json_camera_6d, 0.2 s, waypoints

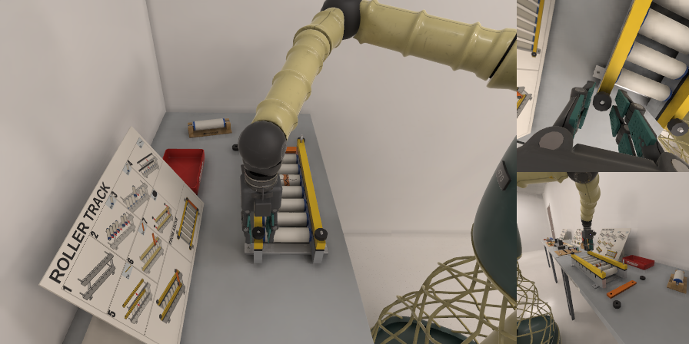R 1 130 719, -3 78 63, 100 -4 9, 37. Base. Camera 665, 2 -77 -63
{"arm": {"position": [0.001, 0.130, 0.719], "rotation": [-0.091, -0.629, 0.772, 0.995, -0.037, 0.087], "gripper": 0.037}, "base": [0.000, 0.000, 0.000]}

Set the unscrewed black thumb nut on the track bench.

{"arm": {"position": [0.002, 0.131, 0.719], "rotation": [-0.099, -0.629, 0.771, 0.995, -0.044, 0.091], "gripper": 0.001}, "base": [0.000, 0.000, 0.000]}
